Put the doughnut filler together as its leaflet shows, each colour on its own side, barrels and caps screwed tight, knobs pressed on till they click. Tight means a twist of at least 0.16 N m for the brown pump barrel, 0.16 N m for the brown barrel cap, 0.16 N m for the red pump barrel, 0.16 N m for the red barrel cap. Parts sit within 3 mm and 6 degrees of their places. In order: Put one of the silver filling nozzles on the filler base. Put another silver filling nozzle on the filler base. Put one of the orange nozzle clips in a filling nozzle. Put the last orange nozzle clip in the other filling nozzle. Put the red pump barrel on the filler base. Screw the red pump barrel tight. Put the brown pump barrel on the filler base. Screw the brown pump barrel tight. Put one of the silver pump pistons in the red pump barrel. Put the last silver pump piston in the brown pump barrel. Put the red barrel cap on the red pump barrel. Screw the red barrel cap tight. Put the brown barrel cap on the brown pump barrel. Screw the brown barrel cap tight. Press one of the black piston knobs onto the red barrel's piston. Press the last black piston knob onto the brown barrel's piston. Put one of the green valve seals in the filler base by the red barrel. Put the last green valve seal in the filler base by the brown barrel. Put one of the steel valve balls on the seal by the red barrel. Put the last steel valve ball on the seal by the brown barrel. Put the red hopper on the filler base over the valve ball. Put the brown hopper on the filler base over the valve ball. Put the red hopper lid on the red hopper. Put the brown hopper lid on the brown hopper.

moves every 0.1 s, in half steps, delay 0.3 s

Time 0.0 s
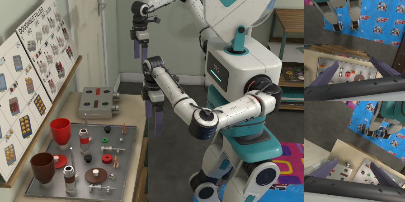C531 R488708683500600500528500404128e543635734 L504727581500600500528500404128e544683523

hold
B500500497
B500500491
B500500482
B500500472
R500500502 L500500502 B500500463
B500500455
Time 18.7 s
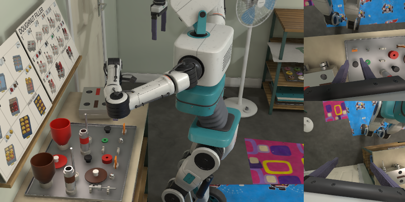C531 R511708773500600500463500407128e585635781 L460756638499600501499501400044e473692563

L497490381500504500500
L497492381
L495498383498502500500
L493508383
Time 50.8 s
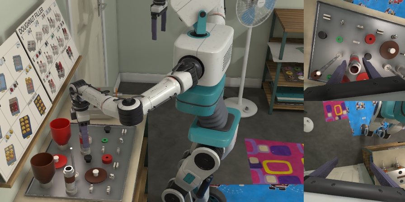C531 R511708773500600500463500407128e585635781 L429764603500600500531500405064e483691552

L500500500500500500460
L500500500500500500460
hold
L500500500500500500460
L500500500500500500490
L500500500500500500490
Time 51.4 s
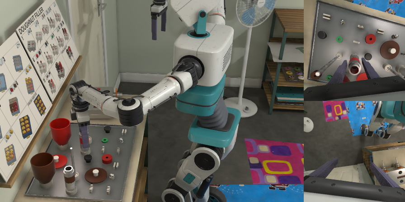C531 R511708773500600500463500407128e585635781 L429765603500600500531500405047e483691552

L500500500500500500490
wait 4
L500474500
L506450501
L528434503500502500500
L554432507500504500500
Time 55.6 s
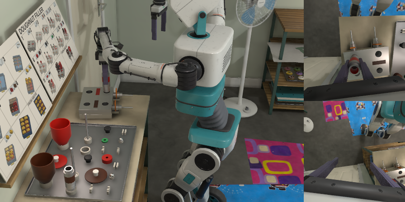C531 R511708773500600500463500407128e585636781 L442750714500600500505500400037e466688643

L500508500
L502508500
L502510500
L500510498
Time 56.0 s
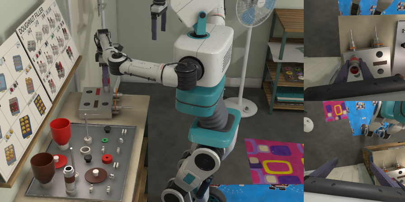C531 R511708773500600500463500407128e585636781 L442752714500600500505500400037e466689643

L500508498
L500508500
L500508500
L500506500
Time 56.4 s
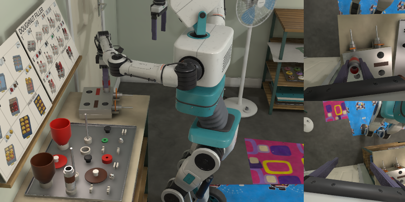C531 R511708773500600500463500407128e585636781 L442755714500600500505500400037e466691643

hold
hold
hold
L500502500500544500500
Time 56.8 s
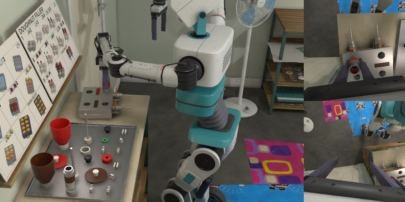C531 R511708773500600500463500407128e585636781 L442757714500600500505500400038e466691643

L500502500500586500500
L500502500500598500500e500498502
L500502500500600500500
L500502500500602498500
L500502500500600498500e500496500
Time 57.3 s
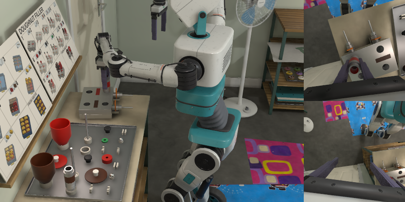C531 R511708773500600500463500407128e585636781 L442757714500600500472500404037e466692643

L500502500500600498500
L500502500500600498500
L500502500500600498500
L500504500500594498514e500494500
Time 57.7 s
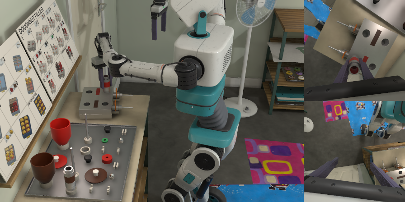C531 R511708773500600500463500407128e585636781 L442757714500600500413500451037e466691643

L500504500500558498512
hold
L500504500500502500500
hold
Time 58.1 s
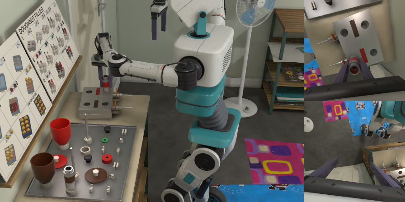C531 R511708773500600500463500407128e585636781 L442757714500600500403500524037e466690643

hold
L500500500500492498500
L500500500500456498500
L500500500500418500500
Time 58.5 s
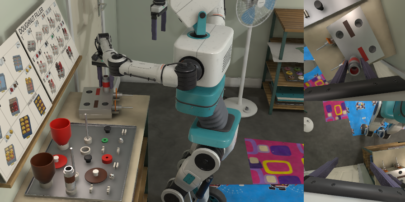C531 R511708773500600500463500407128e585636781 L442757714500600500405500533049e466690643

L500500500498402502500
L500500500498400500500e502496502
L500500500500398500500
L500498500500398500500
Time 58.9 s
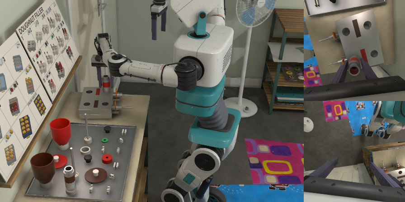C531 R511708773500600500463500407128e585636781 L442757714500600500400500500049e466691643

L500500500500400500500
L500500500500398500500
L500500500500398500500
L500500500500400500500e500500500
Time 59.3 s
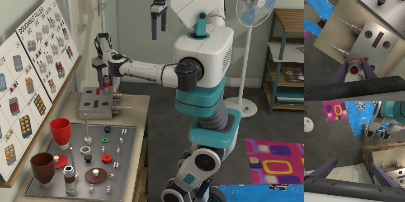C531 R511708773500600500463500407128e586637781 L442757714500600500429500429049e466691643

L500500500500400500500
L500500500500398500500
L500502500500398500500e498500498
L500500500498398502500
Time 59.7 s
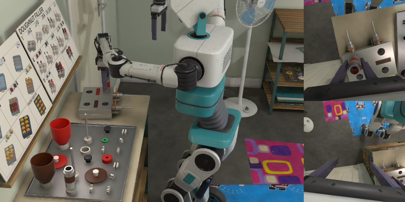C531 R511708773500600500463500407128e585636781 L442757714500600500510500400049e466692643

L500498500498398502500
L502500500500406500500
L500502500502444500500
L500500500500482500500
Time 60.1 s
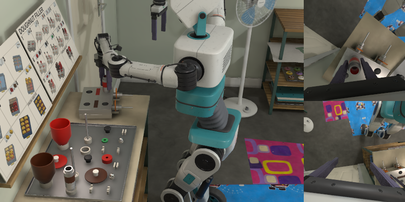C531 R511708773500600500463500407128e586637781 L441757714500600499571499430049e466692643

hold
L500500500500500500460
L500500500502500500460
L500500500500500500460
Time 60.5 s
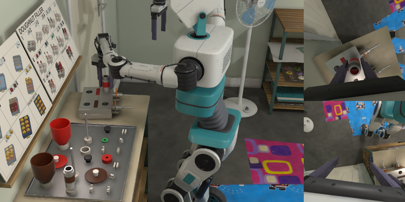C531 R511708773500600500463500407128e586637781 L442757714500600499595499468049e466693643

hold
L500500500500500500462
hold
hold
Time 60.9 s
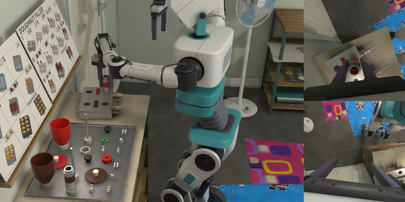C531 R511708773500600500463500407128e586637781 L442757714500600500595500468037e466693643

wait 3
L500500500500544500500
L500500500500588500500e500494500
L500500500500600500500
L500500500500602500500
L500500500500602498500
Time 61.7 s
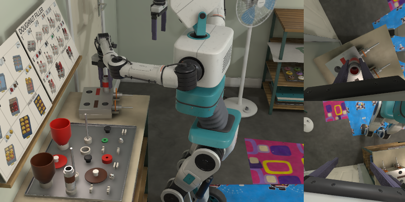C531 R511708773500600500463500407128e586637781 L442757714500600500589500455037e466693643

L500500500500602498500e500494502
L500500500500602498500
L500500500500600498500
L500500500500600498500
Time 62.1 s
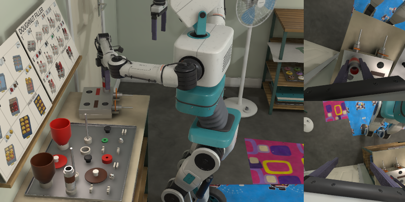C531 R511708773500600500463500407128e585636781 L442757714500600500532500405037e466693643

L500500500500602498500e500494504
L500500500500602498500
L500500500500602498500
L500500500498602498500
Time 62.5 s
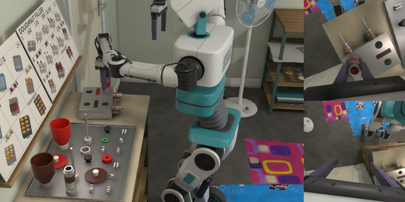C531 R511708773500600500463500407128e585636781 L442757714500600500455500411037e466692643

L500500500498600498500e504494504
L500500500500600498500
L500500500498594500514
L500500500498558500512
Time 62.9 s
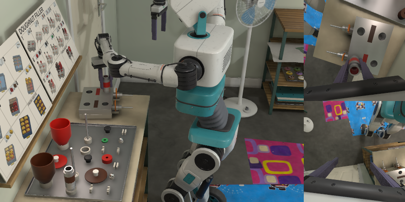C531 R511708773500600500463500407128e585636781 L442758714500600500402500478038e466691643

L500500500500520498500
hold
L500500498498492500500
L502500500498456500500e502496502
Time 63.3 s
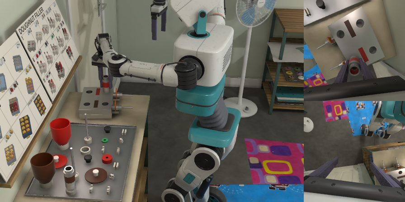C531 R511708773500600500463500407128e585636781 L442758714500600500405500531038e466691643

L500500500500418500500
L500500500500402502500
L500500500500398500500e500500502
L500500500500398500500
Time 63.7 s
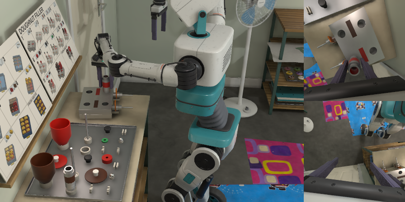C531 R511708773500600500463500407128e585636781 L442758714501600500402501519049e466691643

L500500500500400500500
L502500500500400500500e498498502
L500500500500398500500
L500498500500398500500
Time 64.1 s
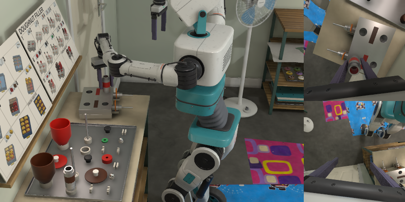C531 R511708773500600500463500407128e585635781 L442757714500600500423500437049e466691643

L500498500500398500500
L500502500500398500500
L500502500500400500500e500498500
L500500500500400500500
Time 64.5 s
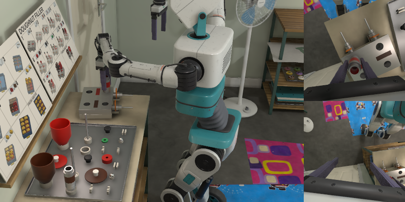C531 R511708773500600500463500407128e586637781 L442757714500600500490500401049e466692643

L500498500500398500500
L500502500500398500500
L500500500500406500500
L500500500500442500500
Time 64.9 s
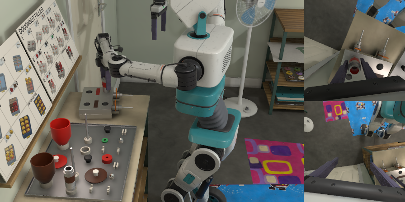C531 R511708773500600500463500407128e585636781 L442757714500600500555500417049e466692643

L500500500
hold
L500500500500500500460
L500500500500500500460
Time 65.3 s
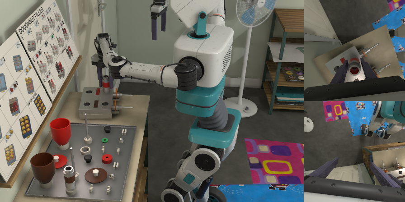C531 R511708773500600500463500407128e585636781 L442757714500600500594499467049e466693643

L500500500500500500460
hold
L500500500500500500460
L500500500500502500490
L500500500500502500490
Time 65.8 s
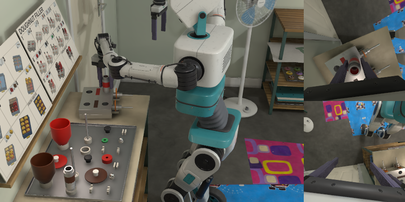C531 R511708773500600500463500407128e585636781 L442758714500600500595500468041e466693643

L500500500500500500490
hold
hold
hold
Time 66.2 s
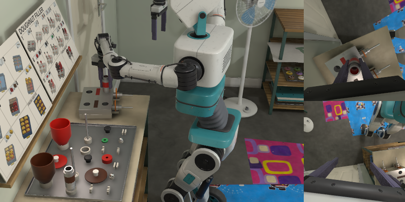C531 R511708773500600500463500407128e585636781 L442758714500600500594500467037e466693643

hold
L500500500500542500500e500494500
L500500500500586500500
L500500500500600500500
L500500500500602500500
L500500500500602500500e498492500
L500500500500600498500
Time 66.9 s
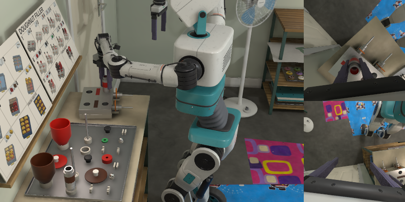C531 R511708773500600500463500407128e585636781 L442758714500600500573500431037e466693643

L500500500500600498500
L500500500500602498500
L500500500500602498500e500492500
L500500500500602498500
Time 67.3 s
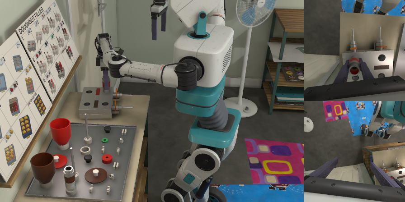C531 R511708773500600500463500407128e585636781 L442758714500600500493500400037e466692643

L500500500500600498500
L500500500500600498500
L500500500500602498500
L500500500500602498500e500492504
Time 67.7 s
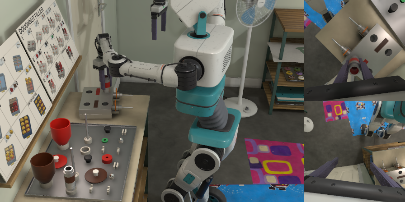C531 R511708773500600500463500407128e585636781 L442758714500600500431500427037e466691643

L500500500500600498500
L500500500498594498515
L500500500498558500512
L500500500500520500500
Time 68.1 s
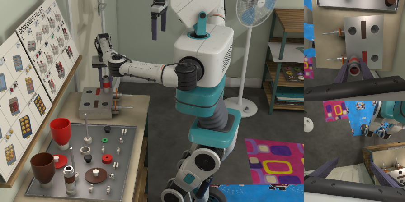C531 R511708773500600500463500407128e586637781 L442758714500600500400500507037e465690642

hold
L500500500498492498500
L500500500498454500500
L502500500500416500500
